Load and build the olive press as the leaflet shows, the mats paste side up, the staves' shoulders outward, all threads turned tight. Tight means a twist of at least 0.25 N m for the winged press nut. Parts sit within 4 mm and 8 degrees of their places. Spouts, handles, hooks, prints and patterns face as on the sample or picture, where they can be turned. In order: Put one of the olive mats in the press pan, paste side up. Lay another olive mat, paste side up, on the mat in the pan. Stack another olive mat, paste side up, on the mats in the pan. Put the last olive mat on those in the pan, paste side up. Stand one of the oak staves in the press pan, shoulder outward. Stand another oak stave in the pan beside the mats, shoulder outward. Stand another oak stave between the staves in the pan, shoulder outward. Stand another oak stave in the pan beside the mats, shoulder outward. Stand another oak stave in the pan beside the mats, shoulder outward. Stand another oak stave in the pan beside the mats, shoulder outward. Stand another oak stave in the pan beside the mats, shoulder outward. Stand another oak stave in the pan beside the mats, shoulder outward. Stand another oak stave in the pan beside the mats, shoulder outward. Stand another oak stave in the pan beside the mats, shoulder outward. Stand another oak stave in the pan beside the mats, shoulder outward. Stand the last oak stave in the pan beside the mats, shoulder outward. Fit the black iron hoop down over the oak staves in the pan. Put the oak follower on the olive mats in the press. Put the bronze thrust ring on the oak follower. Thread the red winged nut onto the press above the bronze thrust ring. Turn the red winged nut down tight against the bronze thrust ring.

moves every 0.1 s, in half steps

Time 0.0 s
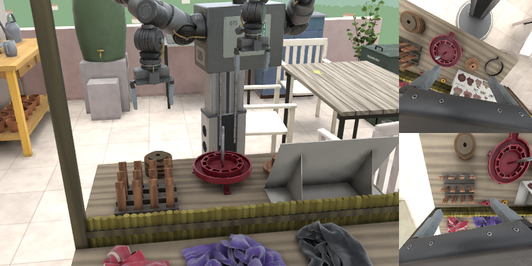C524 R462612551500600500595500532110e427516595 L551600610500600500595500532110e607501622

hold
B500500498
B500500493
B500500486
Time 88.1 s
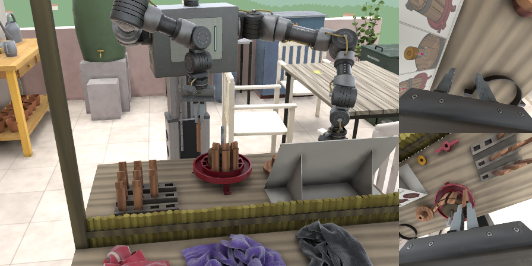C524 R501633569500600500400500503008e450535553 L634694589500600499466500594048e644580632

R537486539500460500500
R530502531500460500500
R522522522500460500500
R514538515500460500500
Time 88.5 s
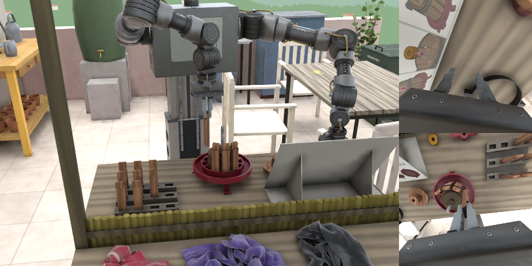C524 R508633576499600500403499475008e458534555 L634694589500600499466501594048e644580632

R507550508502460499500
R503560505502460499500e524538498
R501564502499460498500e521540497
R501566502499464498500
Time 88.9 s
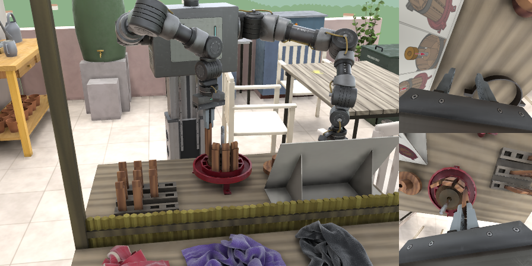C524 R509645577500600500414500449008e463542555 L634694589500600499466501594048e644580632

R500558500500476500500
R500544500
R500524500
hold
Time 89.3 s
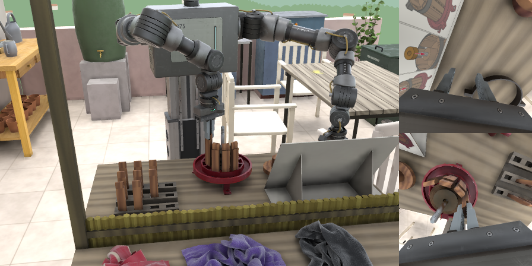C524 R509654577500600500420500440008e465549554 L634694589500600499466500594048e644580632

R498500501
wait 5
R498500501
hold
hold
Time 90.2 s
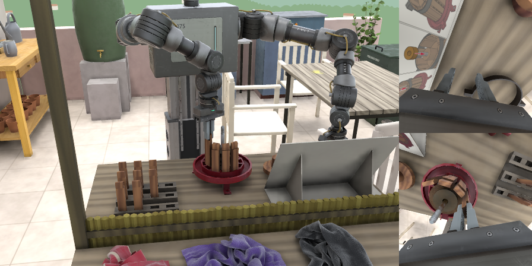C524 R509654577500600500420500440008e465549554 L634694589500600499466501594048e644580632

R499508498
R498516497
R498522497
R499526498
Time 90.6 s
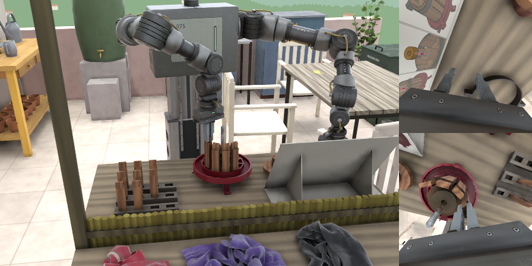C524 R509657577500600500420500440008e465552553 L634694589500600499466501594048e644580632

R500530500
R500530500500500500516
R500520500
hold
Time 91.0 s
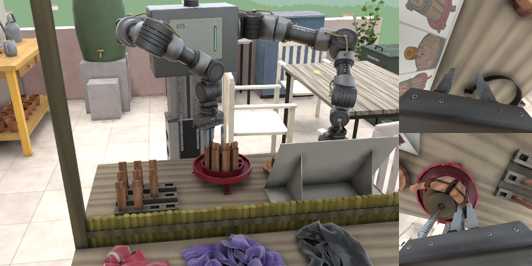C524 R509663577500600500420500440010e466556553 L634694589500600499466501594048e644580632

hold
hold
hold
hold
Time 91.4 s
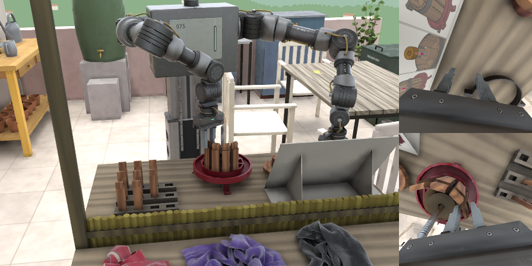C524 R509663577500600500420500440024e466557553 L634694589500600499466501594048e644580632

hold
hold
hold
hold
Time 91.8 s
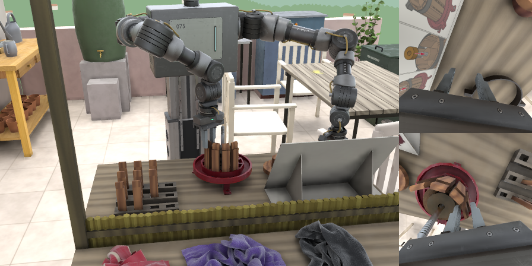C524 R509663577500600500420500440024e466557553 L634694589500600499466500594048e644580632

hold
hold
hold
R498484501
R497466499500498500500
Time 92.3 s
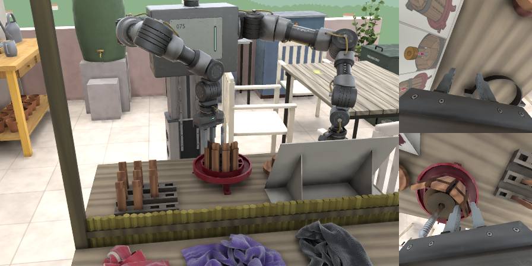C524 R509661577500600500420500440024e466556553 L634694589500600499466500594048e644580632

R490448492500490500500
R478440483500478500500
R456450465500470500500e448444494
R436468450500464500500
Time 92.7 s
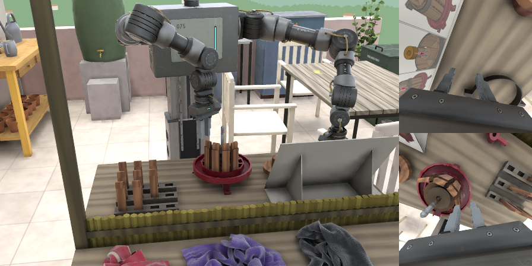C524 R503650572500600500430500428024e459546552 L634694589500600499466501594048e644580632

R423488436500462500500
R417500430500460500500
R414510428500462500500
R414514428500464500500
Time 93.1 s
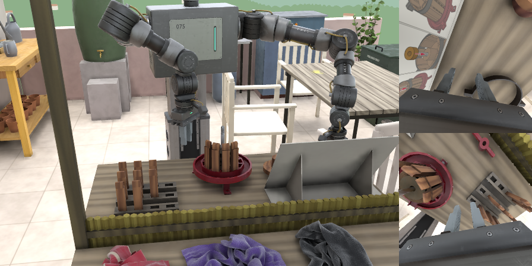C524 R488650560500600500449500414024e441543549 L634694589500600499466500594048e644580632

R414518428500464500500e407520492
R415520429500464500500e409528495
R413522430498466501500e404540498
R413524430498466501500e411538503
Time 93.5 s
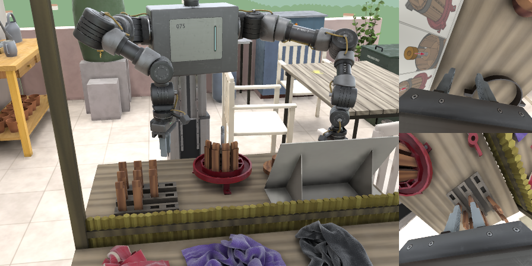C524 R469655544500600500474500403024e422548548 L634694589500600499466500594048e644580632

R415528429500464500500e416540507
R417530430500464500500e429536509
R421536433500462500500e441540509
R427542439498464501500e454542508
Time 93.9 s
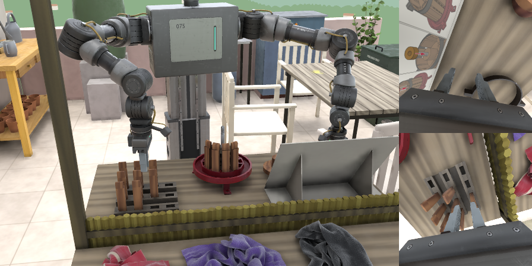C524 R454660532500600500496500400024e407556550 L634694589500600499466501594048e644580632

R447550457498472501500
R472552477498482501500
R493546492500490500500
R500538500
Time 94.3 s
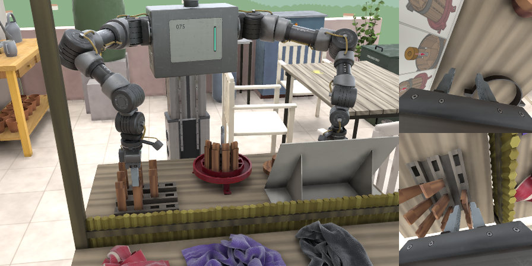C524 R446671525500600500511500401024e404564550 L634694589500600499466501594048e644580632

R500522500
hold
hold
hold
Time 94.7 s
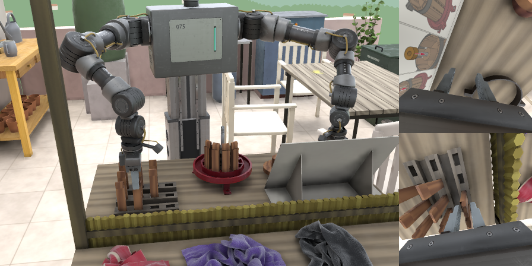C524 R446673526500600500511500401024e405566550 L634694589500600499466501594048e644580632

hold
R500500500500500500476
R500500500
hold
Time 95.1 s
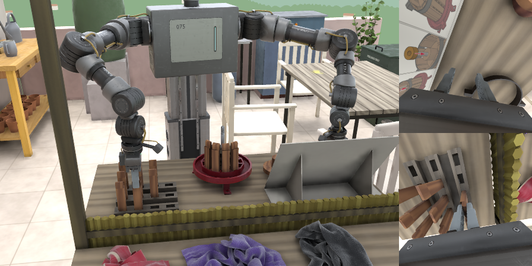C524 R446673525500600500511500401008e405566550 L634694589500600499466500594048e644580632

hold
R500490500
R500474500
R500446500497506499500
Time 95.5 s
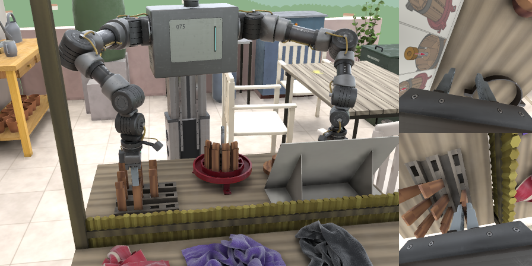C524 R446670525500600500511500401008e404564550 L634694589500600500466500594048e644580632

R501416502498518501500
R504394502500530500500
R507388505502536499500
R519396512500540500500e494438510
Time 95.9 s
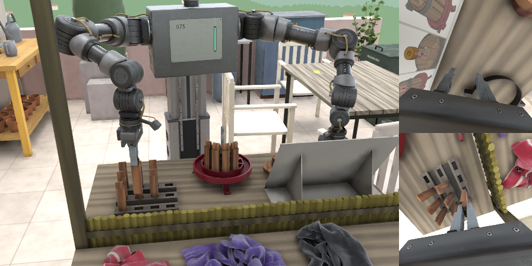C524 R447650526500600499490499400008e400553553 L634694589500600499466501594048e644580632

R533406520501542502500e509440507
R550426531501540502500e528454500
R574446543503540501500e544468493
R590460554500540500500e560478488
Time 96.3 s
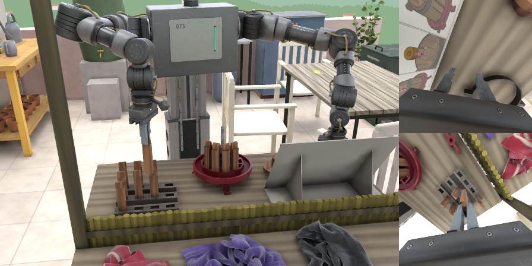C524 R459636533500600500463500407008e405544553 L634694589500600499466501594048e644580632

R597466559500542500500e572476488
R600468560500542500500e585462494
R600468560502540499500e589464497
R598468561502540499500e591470500
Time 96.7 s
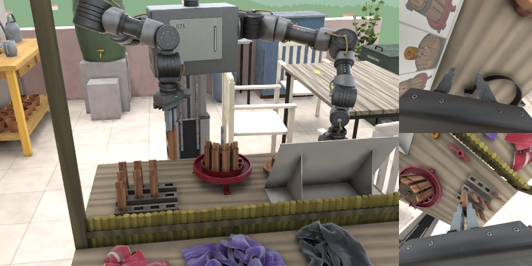C524 R477630543499600499441499419008e421537551 L634694589500600499466500594048e644580632

R598470561500542500500
R597470559500542500500
R597470559500540500500e594472514
R597468559502540499500e596462525
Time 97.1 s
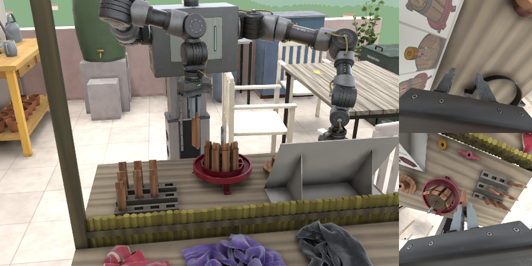C524 R499623557499600500418499442008e440533552 L634694589500600500466500594048e644580632

R600468560500542500500e596466529
R598468561500540500500e594480530
R598470561500540500500e593488531
R597470559500540500500e592486539
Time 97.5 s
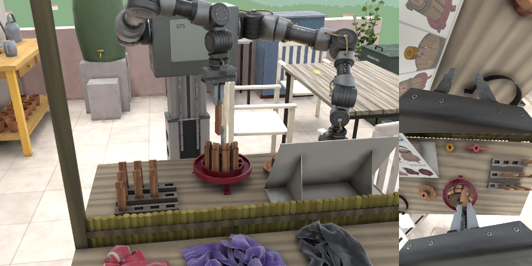C524 R517617568499600500407499464008e460527559 L634694589500600499466501594048e644580632

R593472557499540498500e588474551
R586488552499542498500e582484549
R566514542500542500500
R548548530502542499500
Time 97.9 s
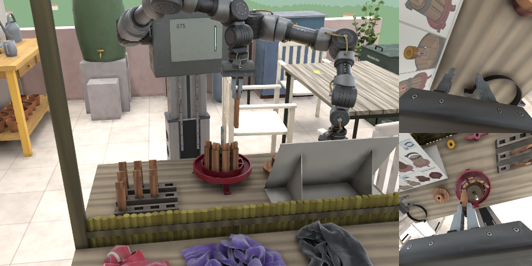C524 R535616579499600500400499496008e477526567 L634694589500600499466501594048e644580632

R528574516501540497500
R513596506499540498500
R505608504500540500500
R501612502500540500500
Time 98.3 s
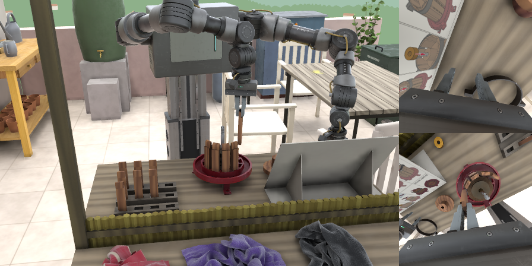C524 R538636580499600501403499524008e484540565 L634694589500600499466501594048e644580632

R501610502500538500500
R500592500500528500500
R498566501
R497538499
